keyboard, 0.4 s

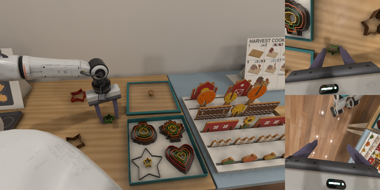R 431 203 -147, 0 100 0, -27 0 96, 128. L -156 506 437, 0 100 1, -92 0 -39, 60. Base. Head 40 40. Camera 527, 0 64 77, 100 0 0

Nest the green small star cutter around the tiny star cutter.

L> r3 x22
